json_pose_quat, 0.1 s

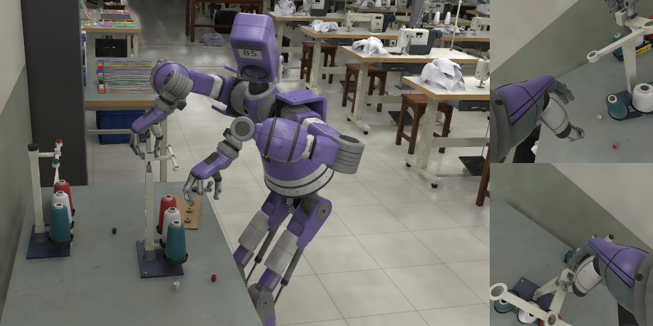R 545 111 362, -8 2 -100, 95 -31 -8, 22, tips 15 25 124, 24 62 126, 5 62 126, -10 43 56. L 470 320 292, 1 0 -100, -100 6 0, 63, tips 15 -7 124, 23 -85 125, 6 -86 125, -10 -40 66. Base. Camera 1189 1596 985, -52 -77 -37, -84 53 6
{"right": {"position": [0.545, 0.111, 0.362], "rotation": [0.033, -0.810, -0.585, 0.025], "gripper": 0.022, "thumb": [0.015, 0.025, 0.124], "index": [0.024, 0.062, 0.126], "middle": [0.005, 0.062, 0.126], "ring": [-0.010, 0.043, 0.056]}, "left": {"position": [0.470, 0.320, 0.292], "rotation": [0.002, -0.685, 0.728, -0.001], "gripper": 0.063, "thumb": [0.015, -0.007, 0.124], "index": [0.023, -0.085, 0.125], "middle": [0.006, -0.086, 0.125], "ring": [-0.010, -0.040, 0.066]}, "base": [0.000, 0.000, 0.000]}

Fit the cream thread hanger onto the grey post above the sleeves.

{"right": {"position": [0.546, 0.111, 0.352], "rotation": [0.033, -0.810, -0.585, 0.024], "gripper": 0.007, "thumb": [0.017, 0.055, 0.114], "index": [0.022, 0.047, 0.120], "middle": [0.005, 0.048, 0.119], "ring": [-0.010, 0.042, 0.057]}, "left": {"position": [0.471, 0.320, 0.292], "rotation": [0.003, -0.685, 0.729, -0.002], "gripper": 0.064, "index": [0.023, -0.086, 0.125], "ring": [-0.010, -0.041, 0.066]}}
